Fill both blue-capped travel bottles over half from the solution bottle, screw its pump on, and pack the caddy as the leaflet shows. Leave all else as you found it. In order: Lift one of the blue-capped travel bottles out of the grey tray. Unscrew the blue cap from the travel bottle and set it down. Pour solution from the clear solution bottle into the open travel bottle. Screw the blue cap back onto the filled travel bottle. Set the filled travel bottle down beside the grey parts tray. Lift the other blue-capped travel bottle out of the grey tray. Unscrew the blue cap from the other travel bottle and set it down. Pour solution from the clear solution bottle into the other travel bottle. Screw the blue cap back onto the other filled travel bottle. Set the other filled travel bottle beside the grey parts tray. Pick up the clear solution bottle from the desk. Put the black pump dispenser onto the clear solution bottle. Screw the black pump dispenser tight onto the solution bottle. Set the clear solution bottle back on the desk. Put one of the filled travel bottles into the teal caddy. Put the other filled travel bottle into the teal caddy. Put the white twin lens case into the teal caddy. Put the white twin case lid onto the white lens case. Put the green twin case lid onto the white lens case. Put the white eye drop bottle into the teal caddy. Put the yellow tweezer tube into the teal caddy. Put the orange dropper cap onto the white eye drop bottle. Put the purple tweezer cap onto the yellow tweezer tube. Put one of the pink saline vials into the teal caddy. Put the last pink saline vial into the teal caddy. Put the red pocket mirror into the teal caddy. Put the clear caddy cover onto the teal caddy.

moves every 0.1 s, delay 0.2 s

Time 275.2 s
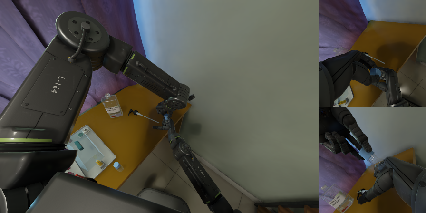C549 R499634339413508549548494587029t513488603i517531556m505530555r491527550l480533546e561630232 L509618335508599485557483420016t513476604i520448606m505447605r491464547l482465543e457528318 E514549

L500501499
L500502498501500500500t500482494
hold
L500502498501500501500
L500502499501500501500
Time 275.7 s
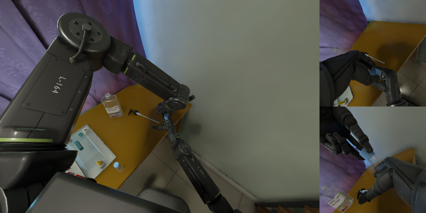C549 R499634339413508548548495587029t513488603i517531556m505530555r491527550l480533546e561630232 L509618335508599486558484420016t512476604i520448606m505447605r491464547l482465543e458528318 E514549

L500501499501500501500
hold
hold
R500499499500500500500 L500499499
hold
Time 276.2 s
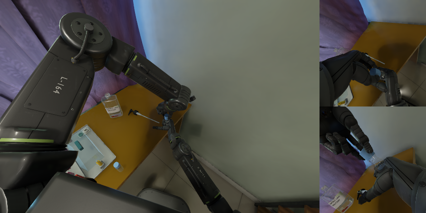C549 R499634339413507549548495587029t513488603i517531556m505530555r491527550l480533546e560630232 L509618335507599487558486420016t512476604i520448606m505447605r491464547l482465543e458528318 E514549

hold
R500500499
hold
R500500499500499500500l502499500 L499500499501505499500
R499499498500496500500i500502497m500503498r499502496 L499500499503525497500
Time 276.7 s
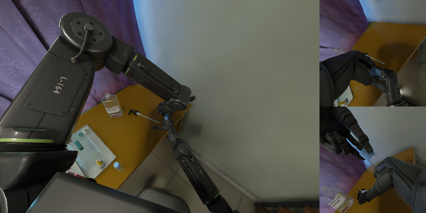C549 R499634339413507549548495587029t513488603i517531556m505530555r491527550l480533546e560630231 L510618335507599487558486420016t512476604i520448606m505447605r491464547l482465543e458528318 E514549

R499499497499494500500 L500500498505547494500
R499499496499492501500 L500500497506562493500e441518505
R499499496499491501500i500503496 L499500497507567492500e427530503
R499499496499490501500 L498500498507568491500e423537498
R499499496499490500500 L498501498508568491500e430532491
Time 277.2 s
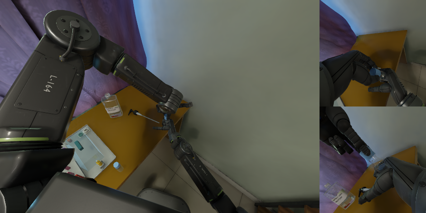C549 R499634338410507543543496590029t513488603i517530557m505529556r491526550l480532546e565629234 L510618335507599489516488402016t512476604i519448606m504447605r491464547l482465543e448528319 E514549

R500499496500490501500 L498501498508568491500e443524488
R501499496500491501500 L498501497507565492500e469503490
R501498497500493501500 L499500499506550493500
R502498498499496500500 L500499499504535494500
R502499499499497500500 L501500500503523495500e526469500
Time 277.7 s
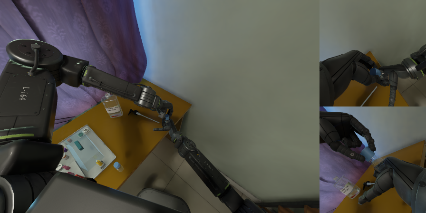C549 R498634336405506530530498595029t513488603i517530557m505529556r491526550l480532546e573626239 L509619334507599491423500436016t512476604i520448606m504447605r491464547l482465543e423539316 E514549

R501499499500497500500 L501500501503519497500e500504501
R501499499500497500500 L500500502503517498500
R500499498500497500500 L498499500502518498500e468555499
R499499498500497500500 L497499499502521497500
R500499497500496500500 L498500499503532496500
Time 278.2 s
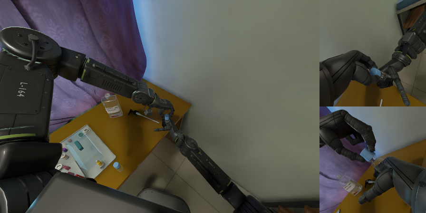C549 R498634336403505525525498597029t513488603i517531557m505529556r491526550l480532546e575625241 L509619335510599493404508473016t512476604i520448606m504447605r491464547l482465543e423536316 E514549

R501499496500494500500 L499500500505546495500
R501499496499492500500e514491513 L499500500506558493500
R501499496499491501500e514490514 L499500500506565491500
R501498496500491501500e513490514 L500500500506568491500e548521515
R501498495500491501500e510491512 L500500500506568491500e558505517
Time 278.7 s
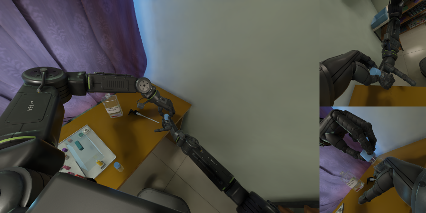C549 R498634335401505515515500599029t513488603i517531557m505529556r491526550l480533546e580622245 L509619335512599492408514537016t512476604i520448606m505447605r491464547l482465543e422561317 E514549

R502498496500493500500 L500499499505552494500e549495513
L500499499503529497500
hold
R499499498
hold
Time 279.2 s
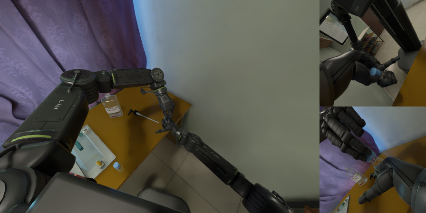C549 R498634333400504505505501600029t513488603i517531557m505529556r491526550l481533546e582619248 L509619335515598489460517590016t512476604i520448606m504447605r491464547l482465543e437561321 E514549

Lt500484495i499510497m500507498
L501500500500498502500t500493498i500505499m500503499
L501500499499494504500t500501500i499500500m500500499
L501500499499479508500i499499500m500499500
L501499499501460512500t500502500i499498500m500499500e475485496
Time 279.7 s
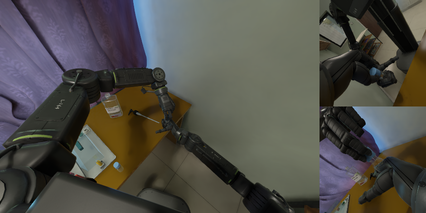C549 R498634333400504505505501600029t513488603i517531557m505529556r491526550l481532546e583619248 L509619335514598489461516591016t511476604i520447606m504446605r491464547l482465543e438561321 E514549

L501499499503445516500t501502500i500498500m500498500
L502499499502438518500t501504500i500497499m500497499e473465493
L503498499500436519500t501504500i500494498m500495499r500500503l500501503
L503498500497435519500i500494498r500501503
L502498500495435517500i500496499m501499500r500502506l501502505e509457497
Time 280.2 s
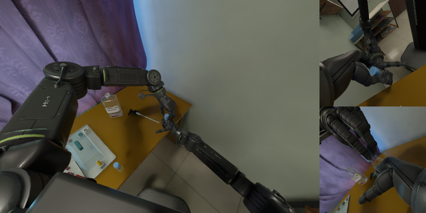C549 R498633333400504505505501600029t513488603i517531557m505529556r491526550l481532546e583619249 L509619335499600494415502553024t512479604i520443606m505442605r491464547l482465543e429553320 E514549

L501498500493435512500i500500501m501500501r500500503l500500503e506472497
L500499500493435509500r500500503l500500502e500489498
L500499500493434507500l500500501e503496500
L499499501494434507500i500501500r500500502l501500501
L499499501494434507500l501500501
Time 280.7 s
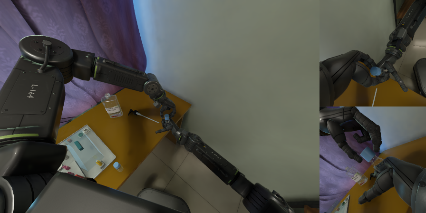C549 R498634333400504505505501600029t513488603i517530557m505529556r491526550l481532546e583619248 L509619335487597477411479460030t512482604i520438605m505439605r491465553l481466548e429538318 E514549

L499499500494434508500e522491503
L499500499494434508500r500501501l500500501
L498499499493434509500e530494504
L498499499493434508500
L498499498493434509500e534494502
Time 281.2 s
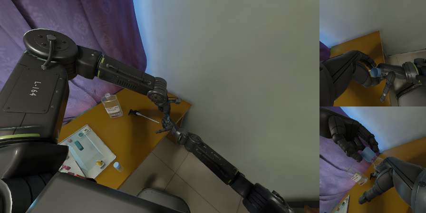C549 R498634333400504505505501600029t513488603i517530557m505529556r490526550l481532546e583619248 L509619335508593464487465407030t512482604i520439605m506439605r491466555l482467549e436535319 E514549

L498500498493434509500
L499499497495450507500e525498501
L500499497497472504500
hold
hold
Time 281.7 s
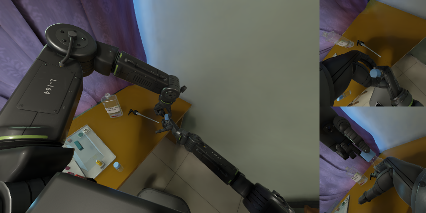C549 R498634333400504505505501600029t513488603i517531557m505529556r490526550l481532546e583619248 L509619335530592474571460442030t512482604i520439605m506439605r491466555l482467550e448533320 E514549

hold
L500499498i500502500m500502500
L500499497500502500500t500494501i500507500m500507500
L500499497500503500500t500489501i500511500m500511500
L500499498501508499500t501496499i500503499m500503499
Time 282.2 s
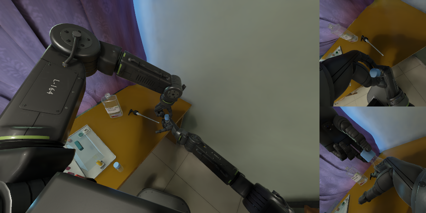C549 R498634333400504505505501600029t513488603i517531557m505529556r490526550l481532546e583619248 L509619335531592475576461449029t512482604i520440605m505440605r491466555l482467550e449533320 E514549

L501499500503526497500t501490497i499505498m500504498r500500498l501500499
L501500500505547495500t502483494i498508497m499507496l501500498e485497498
L502500500507561494500m499508497r500500497
L502499499507566493500t501483495i499509498m500509497l500500498
L502499499507567493500t500484495r500500498l500500498e472505498
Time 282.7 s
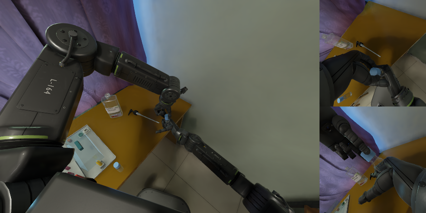C549 R498634333400504505505501600029t513488603i517531557m505529556r490526550l481532546e583619248 L509619335526592470558461429018t513476604i520445605m505445605r491466554l482467549e446533320 E514549

L502499498507568493500r500500498e466513498
L501500498508568493500r500500498l500500498
L501500498508568492500
L501499497507568492500r500499498l500499498
L501499497507567493500
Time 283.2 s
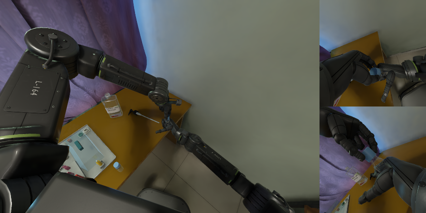C549 R498634333400504505506501600029t513488603i517530557m505529556r490526551l481533546e583619248 L510619335499594467463469412018t513476604i520446605m505445605r492467551l482467546e434536319 E514549

L501499497507567493500
L500500497507567493500r500499498l500499499
L500500497506568492500e502533504
L499500496506568493500
L499499496506568493500
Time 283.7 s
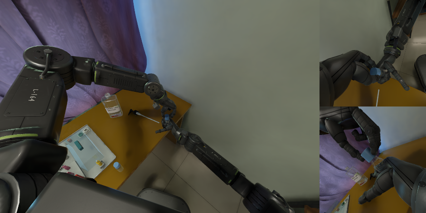C549 R498633333400504506506501600029t513488603i517531557m505529556r490526551l481532545e583619248 L510619335484598488403483486018t513476604i520446605m506445605r492465548l482465544e427545319 E514549

L499500496506568493500e521516506
L499500497507568493500e528509507
L499500497507569493500e531496507
L499500497507568494500e538480506
L498499498508568494500e541465504
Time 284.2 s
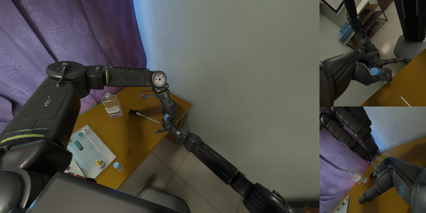C549 R498634333400504505505501600029t513488603i517531557m505529556r490526551l481532545e583619248 L510619335496599511436489576018t513476604i520446605m506445605r492465547l481465543e433555321 E514549

L498499499508568494500e541463501
L498499500508564494500e533472499
L498499500505545496500e522482498
hold
hold
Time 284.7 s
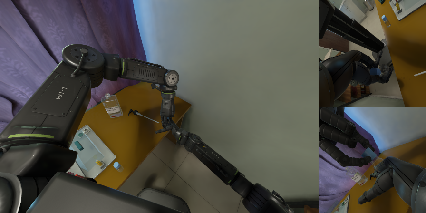C549 R498634333400504505505501600029t513488603i517531557m505529556r490526551l481532545e583619248 L509620334521597514531480593018t513476604i520446605m506445605r492465547l481465543e448543322 E514549

L500499499501501500500
hold
L500499499t500488496i499506498m499507497r500499500
L500499499501497501500t500496499i500502499m500502499
L500499499500491502500t500501500i500499500m500499500r500501500
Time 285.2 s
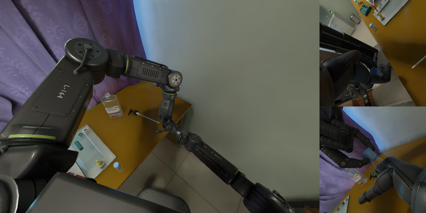C549 R498633333400504505505501600029t513488603i517531557m505529556r490526551l481532545e583619248 L509619334525596511549477584018t513476604i520446605m506445605r492465547l481465543e451541322 E514549

Ri500502497m500502498r500501497 L501499499498474504500t500501500i500499500m500498500r500501500
L501499499496457505500t500502500i500498500m500498500e492501500
L501499499494445505500t500502500i500498500m500498500
L501499499493440505500t500504500i500495500m500496500r500500501l500501501
L501500499493438505500e472512500
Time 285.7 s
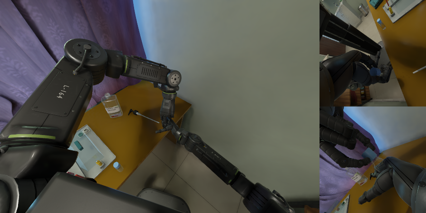C549 R498634333400504505505501600029t513488603i517530557m505529556r491526551l481532545e583619248 L509619334518597515525481595022t512478604i521444605m505443605r492465547l481465543e450541322 E514549

L501500499493438505500r500501505l500501502
L501499500493438505500i499500500r500501504l501502503e469508497
L502499500493438505500l501501505
L501499500493437505500r500500502e478495495
L501499501493437505500t501500500
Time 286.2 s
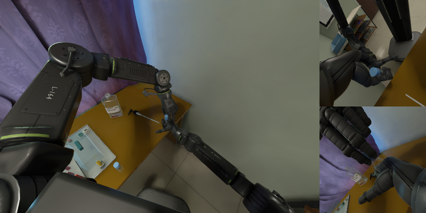C549 R498634333400504505505501600028t513488603i517530557m505529556r491526551l481532545e583619248 L510620335495599511439488578030t512482604i520439605m505439606r492466551l482467545e439543321 E514549

L501499501494438504500r500500502l500500501e487484494
L500499501494438504500r500500502l500500501e492486495
L500499500493438505500e493489496
L500499499493438505500r500500501e494498498
L500499500493438505500e496505500
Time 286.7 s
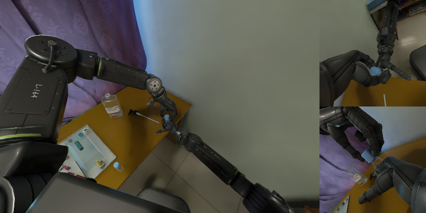C549 R498634333400504505505501600028t513488603i517530557m505529556r491526551l481532545e583619248 L509620335486598488402484488030t513482604i520440605m505439606r492466555l482467550e431537318 E514549

L500499501494437505500
L500499501494437505500
L499499500494437505500
L499499500494437506500
L498500499494437506500e526498505
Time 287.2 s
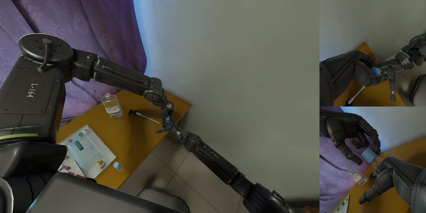C549 R498634333400504505505501600028t513488603i517530557m505529556r491526551l481532545e583619248 L510620335497595470446473421030t513482604i520440605m505439606r492466555l482467550e431537318 E514549

L498500499493437506500
L498499498493437506500e532493503
L498499498493437507500
L498499497493441507500e534490500
L499499497495459505500e526489498
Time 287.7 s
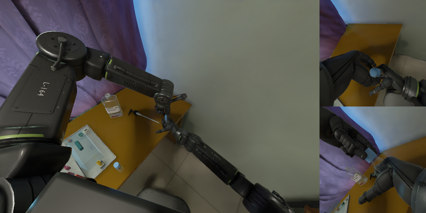C549 R498634333400504505505501600028t513488603i517530557m505529556r491526551l481532545e583619248 L510620335522592469535463414030t513482604i520440605m505439606r492466555l482467550e441536320 E514549

hold
L500499498499493501500
hold
L499500499
Lt500498500i500503500m500503500
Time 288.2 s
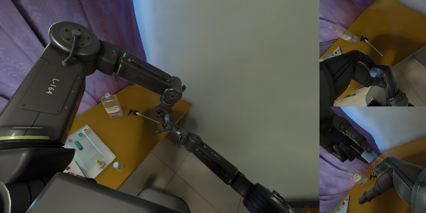C549 R498633333400504505505501600028t513488603i517530557m505529556r491526551l481532545e583619248 L509619335531592478576462448030t513482604i520440605m505439606r492466555l482467550e449532320 E514549

L499500499500501500500t500492500i500509500m500509500
L499500499500502500500t500497500i500502500m500502500
L499500499500504500500t500492499i500504499m500504499r500500499l500500499
L500500499501508499500t501486496i499506498m500506497r500500498l500500498
L500500499503526497500t501482494i499509497m500508496r500500497l501500498
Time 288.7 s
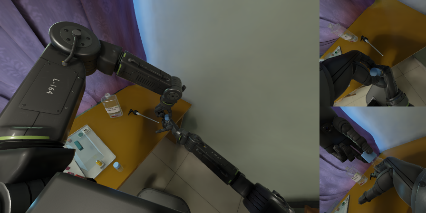C549 R498633333400504505505501600028t513488603i517530557m505529556r491526551l481532545e583619248 L509619335531592477576462448021t513478605i520444606m505444606r492466555l482467550e449532320 E514549

L501500500505547495500m500507497l501500498e483499499
L501500500507561494500i499509498m500508497r500500498l501500498
L502499499507567494500t501484495r500500498l500500498e468508499
L502499499508568493500r500500498l500500498
L502499499507568493500
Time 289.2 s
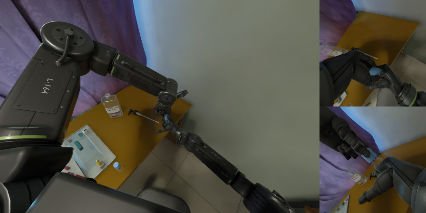C549 R498634333400504505505501600029t513488603i517531557m505529556r491526551l481532545e583619248 L509620335522592469541462417018t513476604i520445605m505445605r492466552l483467547e444532319 E514549

L501500499507568493500r500500498l500500498
L501499498507568493500e478510497
L502499497507568492500
L502499497507567492500r500499499l500499499
L501500497507567492500
